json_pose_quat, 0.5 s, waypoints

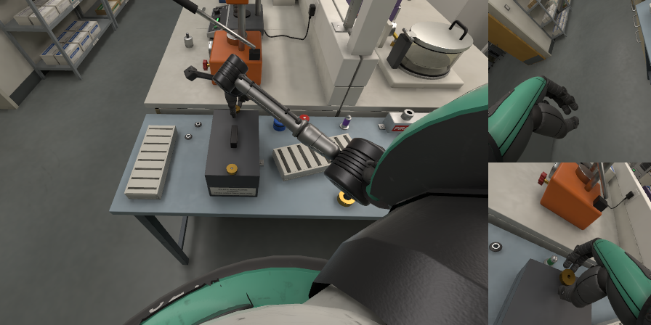R 568 -279 137, 2 1 -100, 77 -64 1, 31, tips 14 23 124, 23 69 125, 6 69 125, -10 42 56, -22 41 51. L 363 429 277, 1 1 -100, -100 0 -1, 9, tips 14 -35 124, 23 -59 126, 6 -59 125, -10 -41 66, -21 -40 59. Base. Head -29 54. Camera 65 -35 629, 51 -28 -81, -48 -88 0
{"right": {"position": [0.568, -0.279, 0.137], "rotation": [0.001, 0.906, 0.424, 0.010], "gripper": 0.031, "thumb": [0.014, 0.023, 0.124], "index": [0.023, 0.069, 0.125], "middle": [0.006, 0.069, 0.125], "ring": [-0.010, 0.042, 0.056], "little": [-0.022, 0.041, 0.051]}, "left": {"position": [0.363, 0.429, 0.277], "rotation": [0.008, -0.706, 0.708, 0.001], "gripper": 0.009, "thumb": [0.014, -0.035, 0.124], "index": [0.023, -0.059, 0.126], "middle": [0.006, -0.059, 0.125], "ring": [-0.010, -0.041, 0.066], "little": [-0.021, -0.040, 0.059]}, "base": [0.000, 0.000, 0.000], "head": [-0.500, 0.950]}

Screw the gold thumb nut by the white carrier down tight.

{"right": {"position": [0.562, -0.289, 0.138], "rotation": [-0.005, 0.906, 0.424, 0.003], "gripper": 0.033, "thumb": [0.015, 0.022, 0.124], "index": [0.023, 0.070, 0.125], "middle": [0.006, 0.070, 0.125], "ring": [-0.010, 0.040, 0.065], "little": [-0.021, 0.039, 0.057]}, "left": {"position": [0.363, 0.429, 0.278], "gripper": 0.008, "middle": [0.007, -0.059, 0.125]}}
